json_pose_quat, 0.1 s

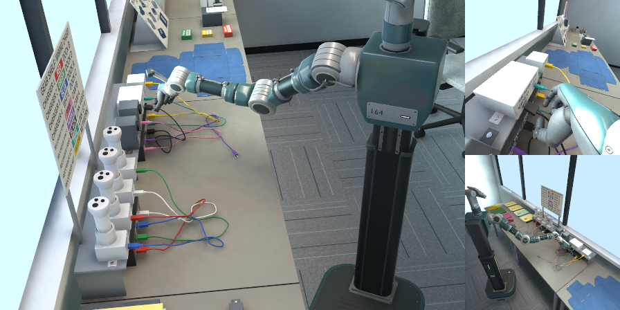R -75 -885 130, 25 -43 -87, -87 -50 0, 12, tips 17 28 107, 18 66 108, 6 43 74, -10 41 66, -22 39 60. Base. Camera 1439 216 1168, -73 -38 -57, -43 90 -5
{"arm": {"position": [-0.075, -0.885, 0.130], "rotation": [0.128, 0.836, -0.484, 0.224], "gripper": 0.012, "thumb": [0.017, 0.028, 0.107], "index": [0.018, 0.066, 0.108], "middle": [0.006, 0.043, 0.074], "ring": [-0.010, 0.041, 0.066], "little": [-0.022, 0.039, 0.060]}, "base": [0.000, 0.000, 0.000]}

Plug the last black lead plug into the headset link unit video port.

{"arm": {"position": [-0.075, -0.885, 0.123], "middle": [0.006, 0.043, 0.073], "little": [-0.021, 0.039, 0.059]}}
